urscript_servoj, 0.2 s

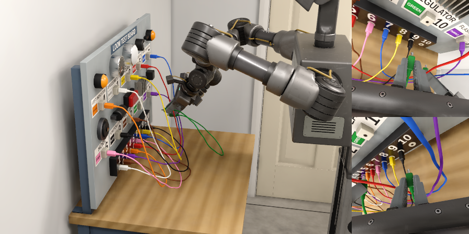R joints 92 49 -107 123 -35 -35 -21, 566 -190 140, 62 38 -69, -3 -87 -50, 13. L joints 112 -8 -115 98 -53 -24 21, 573 -104 193, 61 -28 -74, -2 -94 34, 13. Torso joints 736. Base. Camera 255 1610 890, 16 -91 -39, -99 -17 0
servoj([1.6001, 0.8625, -1.8663, 2.1536, -0.6064, -0.6095, -0.3684]) # right
rq_move(225) # right
servoj([1.9476, -0.1402, -2.0057, 1.7119, -0.9242, -0.4204, 0.3670]) # left
rq_move(225) # left
set_torso([0.736])
set_base([0.000, 0.000, 0.0000])

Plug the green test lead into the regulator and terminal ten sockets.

servoj([1.5334, 0.8204, -1.8672, 2.0055, -0.4810, -0.6089, -0.4972]) # right
rq_move(255) # right
servoj([1.9106, -0.1625, -2.0447, 1.5377, -0.8479, -0.4074, 0.2419]) # left
rq_move(255) # left
set_base([0.000, 0.000, -0.0001])
